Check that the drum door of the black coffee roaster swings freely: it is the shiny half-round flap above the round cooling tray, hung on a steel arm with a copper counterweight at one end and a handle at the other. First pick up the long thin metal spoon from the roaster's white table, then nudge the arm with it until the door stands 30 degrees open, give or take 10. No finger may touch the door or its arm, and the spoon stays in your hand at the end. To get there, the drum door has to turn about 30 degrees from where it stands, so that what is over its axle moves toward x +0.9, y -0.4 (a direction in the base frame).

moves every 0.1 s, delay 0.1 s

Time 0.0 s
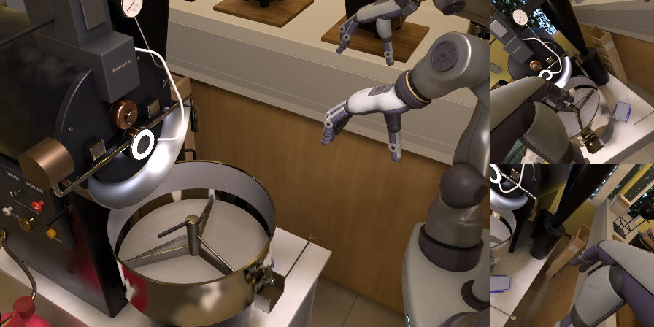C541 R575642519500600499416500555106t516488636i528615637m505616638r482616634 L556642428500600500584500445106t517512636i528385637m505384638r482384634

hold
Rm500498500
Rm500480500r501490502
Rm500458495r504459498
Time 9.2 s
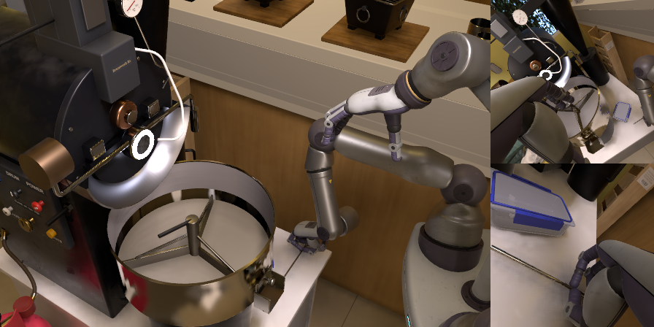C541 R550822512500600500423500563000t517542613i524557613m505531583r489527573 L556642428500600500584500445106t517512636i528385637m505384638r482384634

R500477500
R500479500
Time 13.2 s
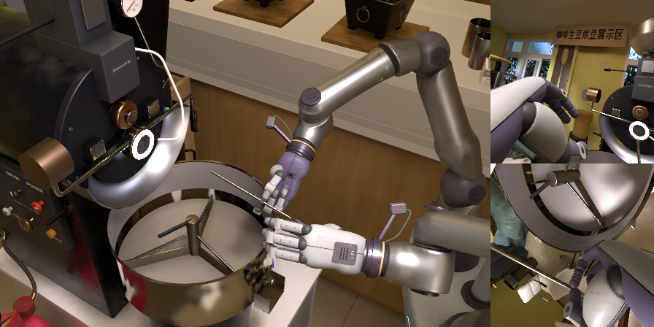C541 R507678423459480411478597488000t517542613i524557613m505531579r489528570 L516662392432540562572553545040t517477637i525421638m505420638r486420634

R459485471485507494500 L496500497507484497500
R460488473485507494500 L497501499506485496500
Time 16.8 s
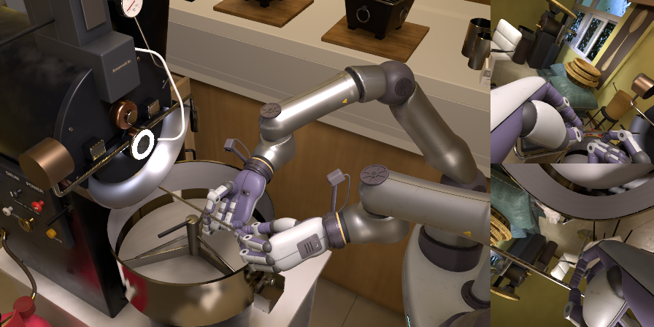C541 R481668407445459427485591460000t517542613i524557613m506531579r489528570 L501669395428543555560499580000t517457638i523440639m505441638r488442634

Lt504466482i498519490m500508494
Lt505465481i498521489m500511494r500501500
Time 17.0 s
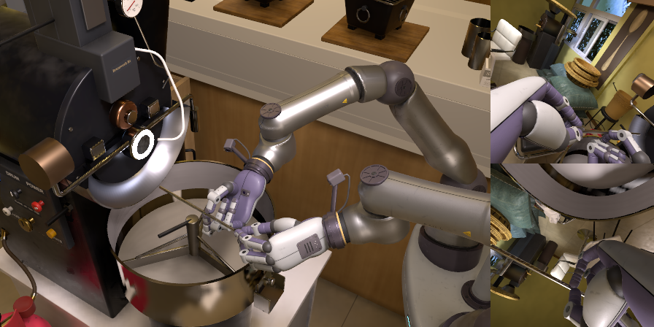C541 R481668407445459427486591460000t517542613i524557613m506531579r489528570 L501669395428543555560499580000t517455636i523440638m506441638r488444634

Li498522489m500512494r500502500
Li498523489
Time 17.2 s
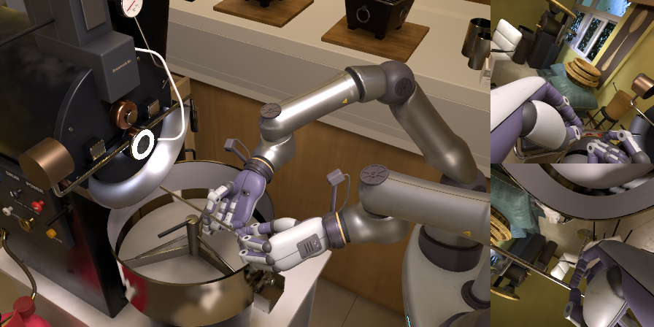C541 R481668407445459427486591460000t517542613i524557613m505531579r489528570 L501669395428543555560499580000t517454636i523440638m506441637r488444634

hold
Lt504467483
Rt501506496i500496498
Rt500502498i500499499
Rt500499500i500501500
Rt500498500i500501500
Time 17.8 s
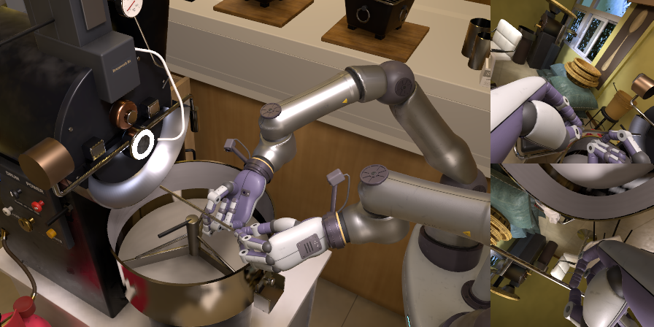C541 R481668407444459427486591460000t517542613i524557613m506531579r489528570 L501669395428543555560499580000t517454636i523440638m506441637r488446634

Rt500497500i500502500
Rt500497500i500503500
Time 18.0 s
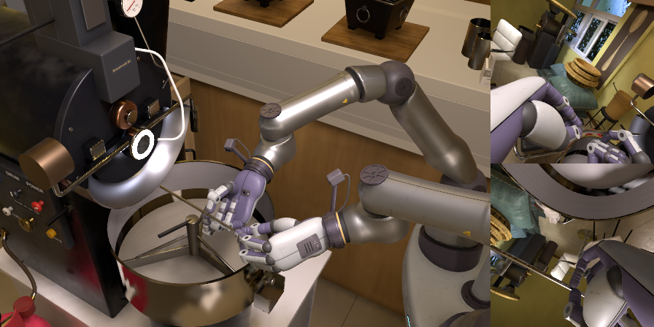C541 R481668407444459427486591460000t517541613i524558613m505531579r489528570 L501669395428543555560499580000t517454636i523440638m506441638r488446634

Rt500495500i501508500m500500503r500500503
Rt500490500i501513501m500502510r500501510
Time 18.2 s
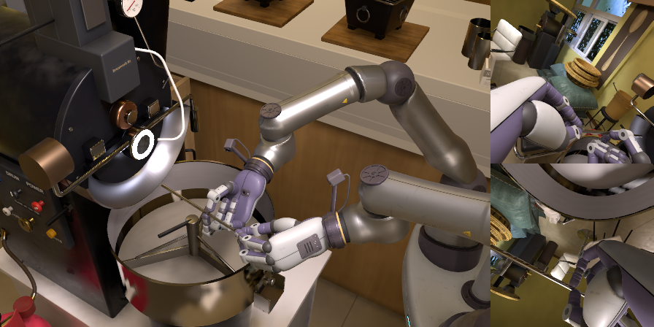C541 R481668407444459427485591460000t517539613i524559613m506531579r489528570 L501669395428543555560499580000t517454636i523441638m505441638r488446634

Rt500493500m500502510r500501512
Rm500503510r500502511
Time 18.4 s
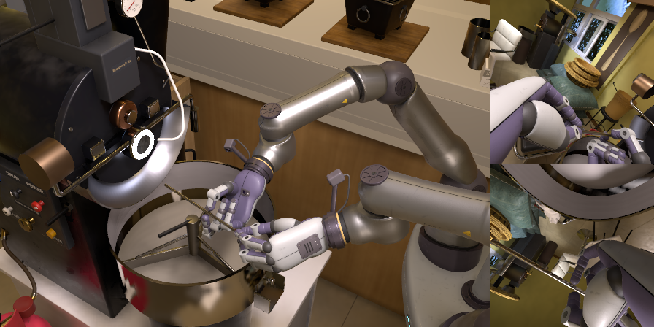C541 R481668407444459427486591460000t517535613i524566613m506532583r489528574 L501669395428543555560499580000t517454636i523441638m506441638r488446634

R501501501i500501500m500503510r500502508
R506505508m500503508r500501505
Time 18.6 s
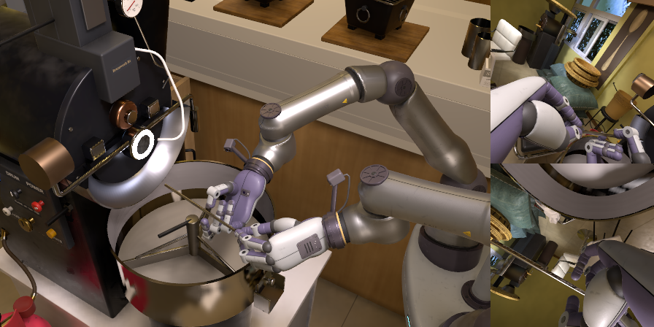C541 R481668407445459427486591460005t517531613i525572614m506533589r489529582 L501669395428543555560499580000t517454636i523441638m505441638r488446634

R512509516m500502506r500501503
R517511521 L500500500
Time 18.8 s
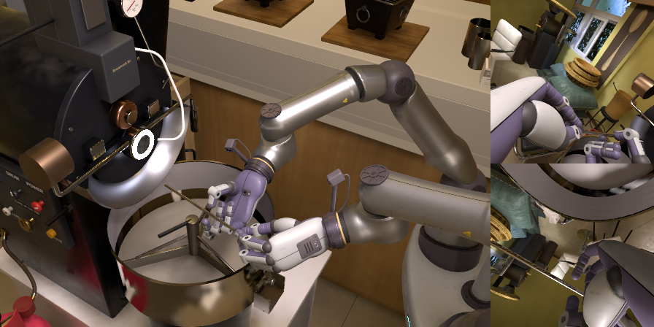C541 R482669409444459427485591460006t517531613i525572614m506535596r489530586 L501669395428543555560499580000t517454636i523441638m505441638r488446634

R519513524r500500501 L499499499499500501500
R520514525r500500501 L496495495496499503500
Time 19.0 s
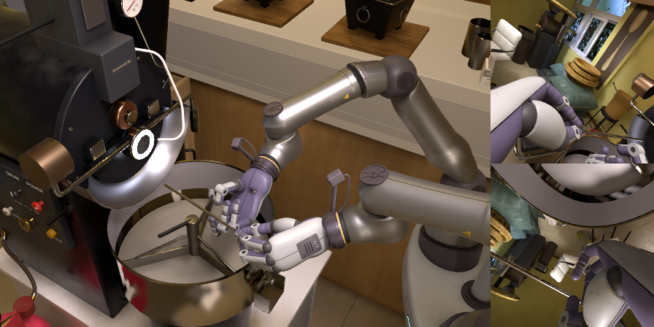C541 R486671413444459428485591460007t517531613i525572614m505536598r489531587 L501669395428543555560499580000t517454636i523441638m506441638r488446634

R519514524 L493490491493498506500
R516511520 L490487487489496508500
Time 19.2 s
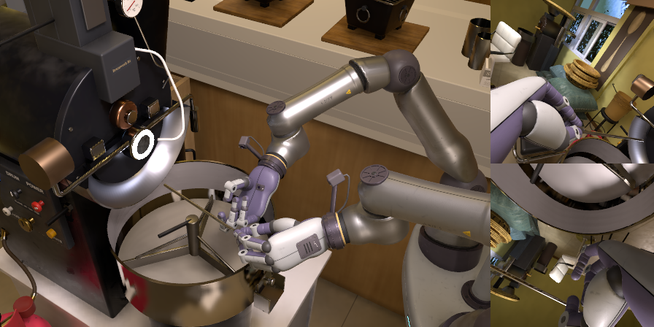C541 R490674419444459428485591460007t517531613i525572614m506536598r489530588 L500669394427543553560502580000t517454636i523441638m506441638r488446634

R511508516 L488485485486495510500
R506504508 L487484485485496511500
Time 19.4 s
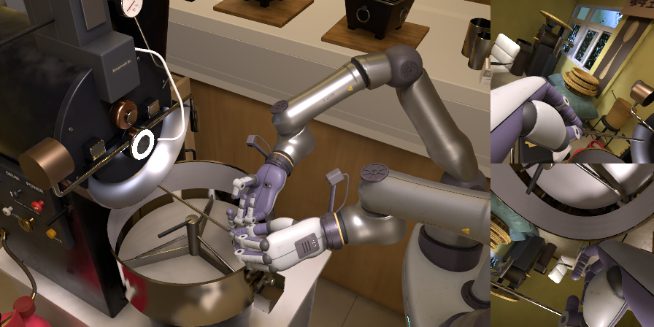C541 R493677423444459428485591460007t517531613i525572614m506536598r489530588 L498666391423542548558512581000t517454636i523441638m506441638r488446634

R502502503 L486484485486496511500
L484484487486496511500
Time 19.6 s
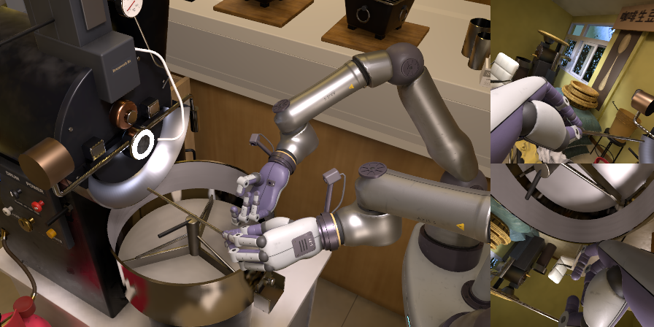C541 R495678425444459428485591460007t517531613i525572614m505536598r489530588 L495662387419541541554525580000t517454636i523441638m505441638r488446634

L483483489486496511500t504467483m500513493
L482481490486496512500
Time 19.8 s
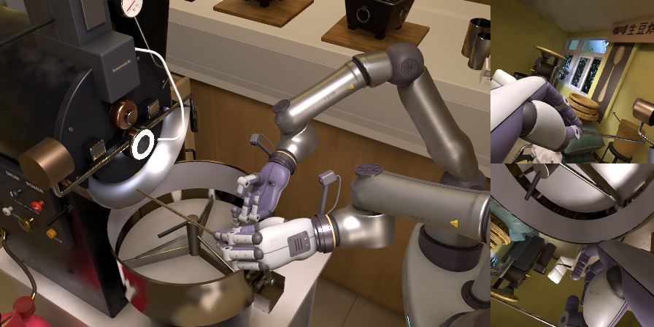C541 R495678425444459428485591460007t517531613i525572614m505536598r489530588 L491659384415539535549538578000t517454636i523441638m506440638r488446634

L481480492486497512500
L480481494486497511500
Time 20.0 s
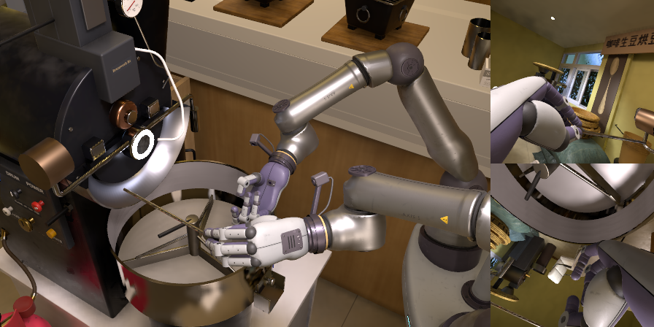C541 R495678425444459428485591460007t517531613i525572614m505536598r489530588 L487654382411535529543550575000t517454636i523441638m505440638r488446634

L480483495486497511500
L480486497486497512500
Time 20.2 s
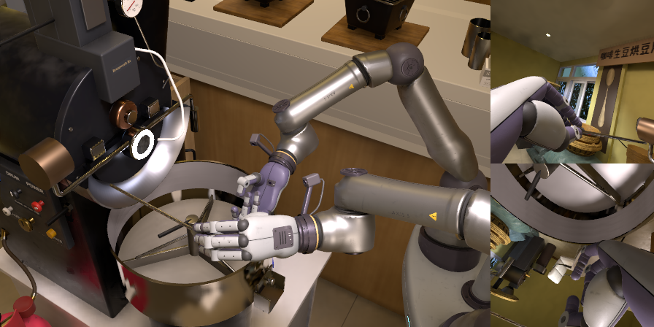C541 R495678425444459428485591460007t517531613i525572614m505536598r489530588 L483650380408530524538561570000t517454636i523441638m506440638r488446634

L481489500486497511500
L485494503488498509500
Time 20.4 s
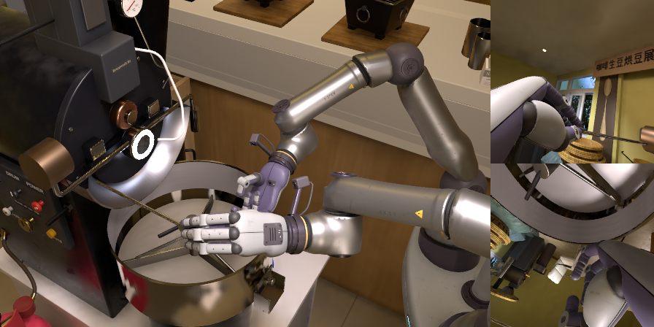C541 R495678425444459428485591460007t517531613i525572614m506536598r489530588 L477646379404523518529573561000t517454636i523441638m505440638r488446634

L489498504491499507500
L494500503
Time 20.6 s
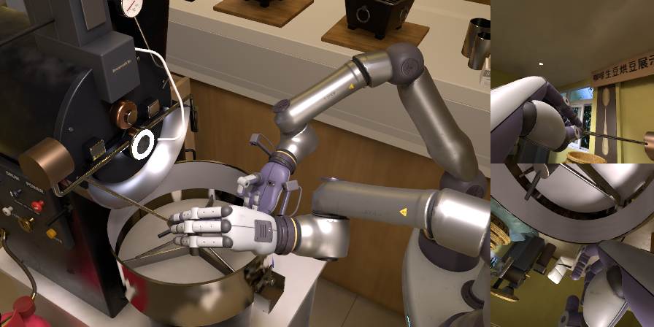C541 R495678425444459428485591460007t517531613i525572614m505536598r489530588 L475645380403520515525579556000t517454636i523441638m506440638r488446634

hold
L501500500500500501500
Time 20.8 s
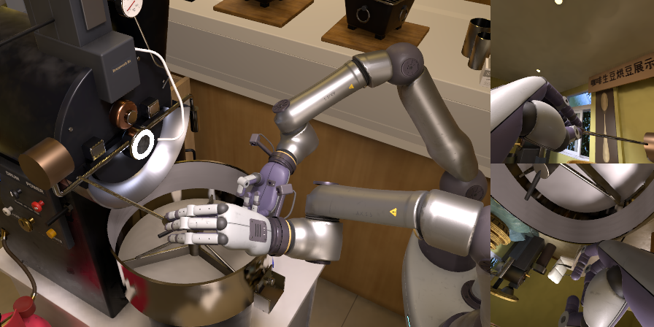C541 R495678425444459428485591460007t517531613i525572614m505536598r489530588 L473645380403517514522582553000t517454636i523441638m505440638r488446634

hold
hold
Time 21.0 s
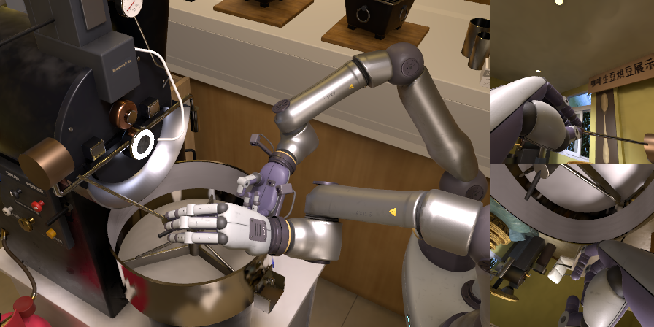C541 R495678425444459428485591460007t517531613i525572614m505536598r489530588 L473644380402517514522582553000t517454636i523441638m506440638r488446634

L493499505500499499500
L487499510499498498500
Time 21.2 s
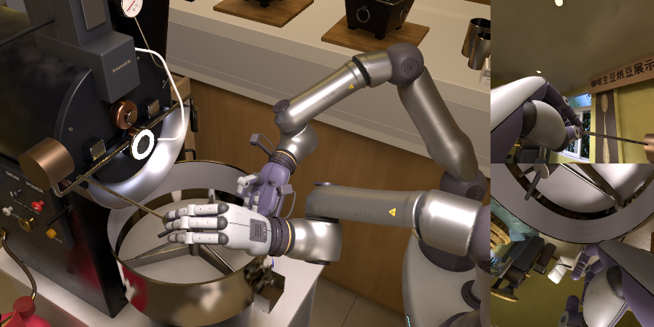C541 R495678425444459428485591460007t517531613i525572614m506536598r489530588 L473644380402517514522582553000t517454636i523441638m505440638r488446634

L485499512499498498500
L487498510500498498500
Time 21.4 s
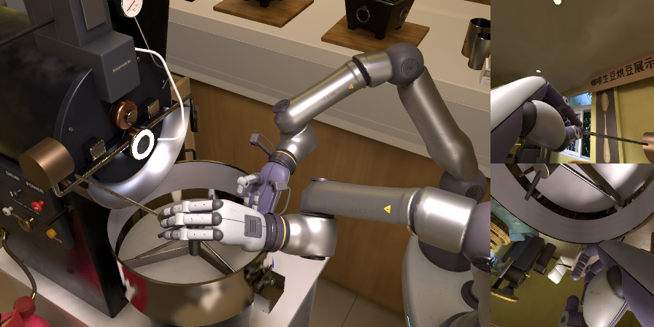C541 R495678425444459428485591460007t517531613i525572614m506536598r489530588 L470644383402518513522582553000t517454636i523441638m505440638r488446634

L488499510
L489498508499500499500
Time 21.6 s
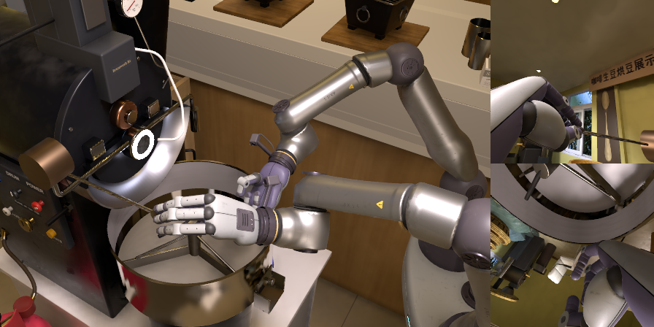C541 R495678425444459428485591460007t517531613i525572614m505536598r489530588 L467644385403520511523582553000t517454636i523441638m505440638r488446634

L489494507498500498500
L490489506498500497500
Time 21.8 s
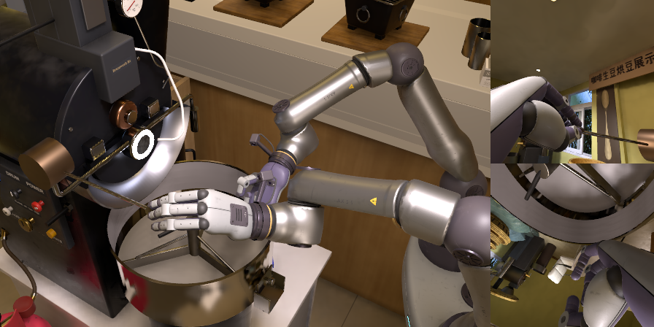C541 R495678425444459428485591460007t517531613i525572614m505536598r489530588 L465644387403521511523582553000t517454636i523441638m506440638r488446634

L490485507497500495500t505468484m500514492
L487484508496500493500
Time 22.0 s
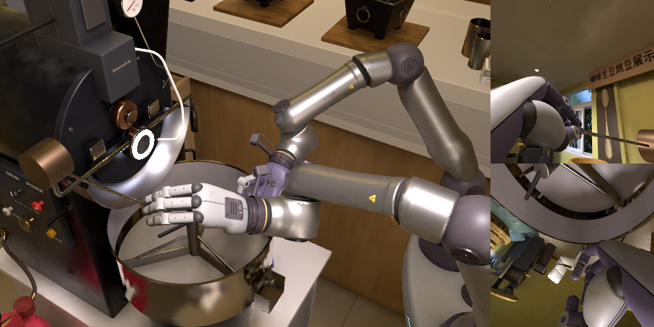C541 R495678425444459427485591460007t517531613i525572614m506536598r489530588 L463641387403524510525582551000t516454636i523441638m505440638r488446634

R500500500 L485482509495501493500
L485483510495501493500
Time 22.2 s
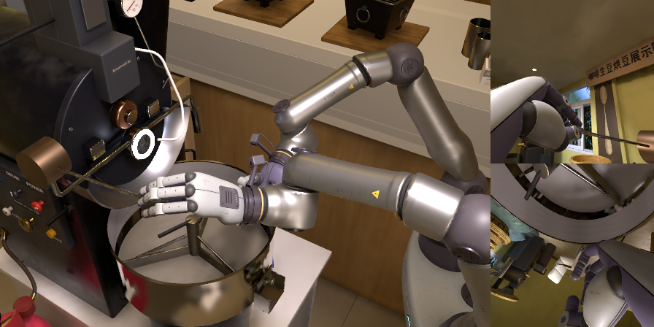C541 R495678425444459428485591460007t517531613i525572614m505536598r489530588 L461638388404528509528582550000t516454636i523441638m506440638r488446634

L485484511496501492500
L484484512496501492500
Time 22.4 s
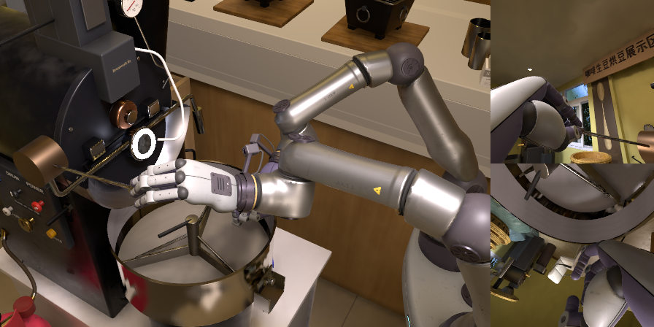C541 R495678425444459428485591460007t517531613i525572614m505536598r489530588 L458634390406533508533582546000t516454636i523441638m505440638r488446634

L483484511495501493500
L483486512495501493500
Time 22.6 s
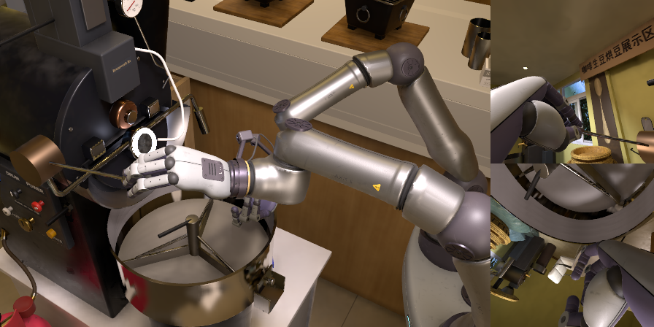C541 R495678425444459428485591460007t517531613i525572614m506536598r489530588 L455629392409540507539581543000t516454636i523441638m505440638r488446634

L484488511496501493500
L486490510497501494500
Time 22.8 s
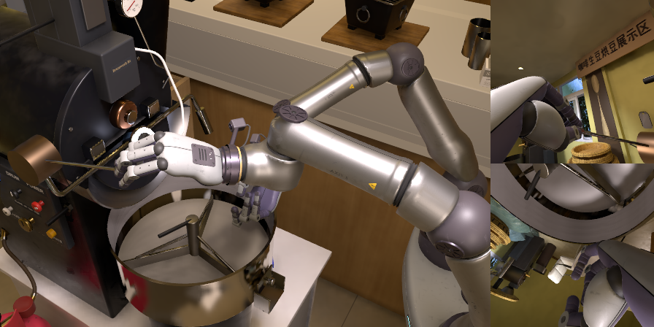C541 R495678425444459428485591460007t517531613i525572614m506536598r489530588 L452626394411545505543581541000t516454636i523441638m506440638r488446634

L490495506
L495500504499501499500
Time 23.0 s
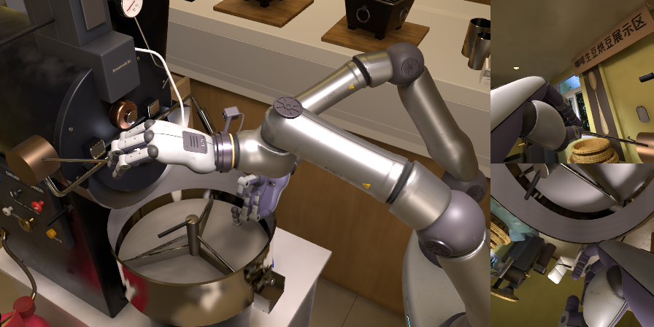C541 R495678425444459428485591460007t517531613i525572614m506536598r489530588 L450624395412548505546580539000t516454636i523441638m505440638r488446634

hold
hold
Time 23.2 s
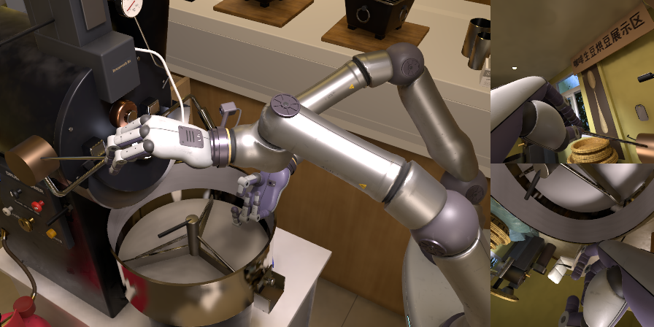C541 R495678425444459428485591460007t517531613i525572614m505536598r489530588 L449623396413549505546580538000t516454636i523441638m506440638r488446634

L508503494
L520503488
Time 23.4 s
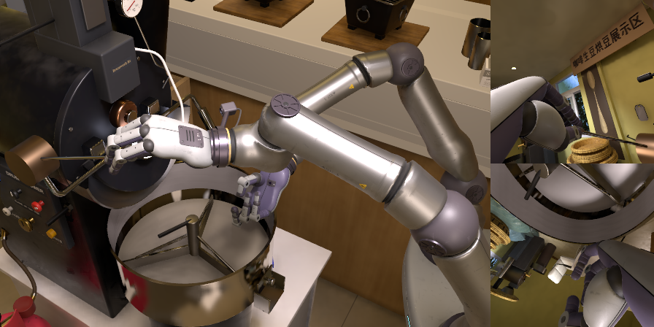C541 R495678425444459428485591460007t517531613i525572614m505536598r489530588 L449623396413549505546580538000t516454636i523441638m505440638r488446634

L529500481
L531501481
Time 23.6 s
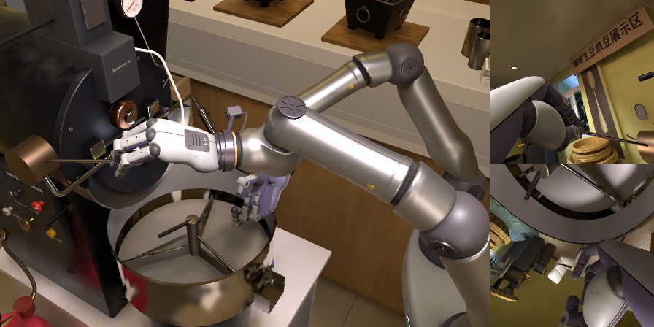C541 R495678425444459427485591460007t517531613i525572614m506536598r489530588 L453624394413549505547580538000t517454636i523441638m506440638r488446634

R500500500 L528500483
L521500488
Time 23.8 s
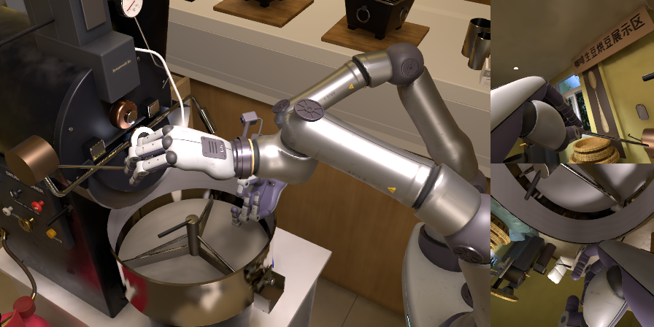C541 R495678425445459427485591460007t517531613i525572614m505536598r489530588 L460624389413548505546580538000t517454636i523441638m505440638r488446634

L512500493
L504500497
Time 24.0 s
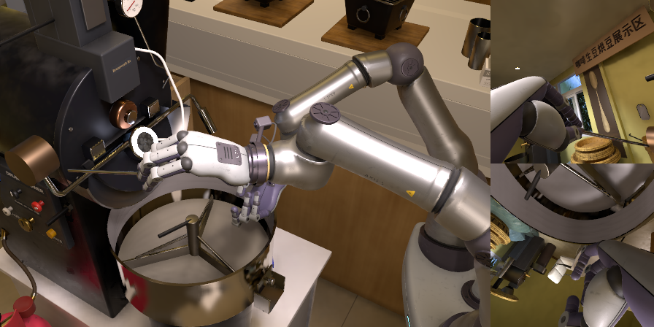C541 R495678425445459427485591460007t517531613i525572614m506536598r489530588 L465624387413548505546580538000t517454636i523441638m505440638r488446634

hold
hold
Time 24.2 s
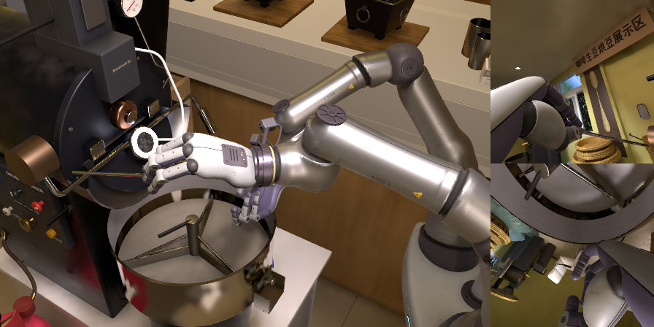C541 R495678425444459427485591460007t517531613i525572614m506536598r489530588 L466624386413549505547580538000t517454636i523441638m506440638r488446634

hold
hold
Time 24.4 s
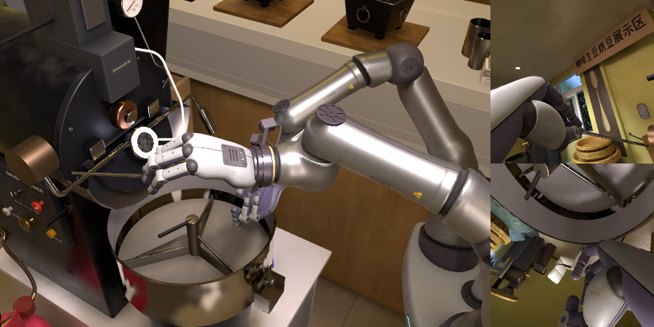C541 R495678425444459428485591460007t517531613i525572614m506536598r489530588 L466624386413549505547580538000t517454636i523441638m506440638r488446634

hold
hold
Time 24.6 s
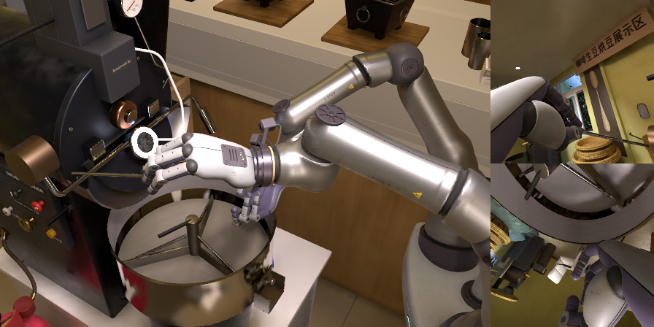C541 R495678425444459428485591460007t517531613i525572614m506536598r489530588 L466624386413549505547580538000t517454636i523441638m505440638r488446634

hold
hold
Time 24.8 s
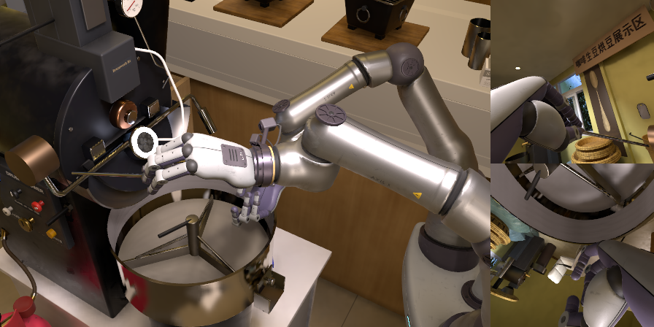C541 R495678425444459428485591460007t517531613i525572614m506536598r489530588 L466624386413549505547580538000t517454636i523441638m506440638r488446634

hold
hold
hold
hold
hold
hold
Lt505469484i498523488m500515491
hold
hold
hold
hold
hold
hold
hold
hold
hold
hold
hold
hold
hold
hold
hold
hold
hold
hold
hold
hold
hold
hold
hold
hold
hold
hold
hold
hold
hold
hold
hold
hold
hold
hold
hold
hold
hold
hold
hold
hold
hold
hold
hold
hold
hold
hold
hold
hold
Lt505470485m500516491
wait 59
Lt505470486i498523488m500516490
done
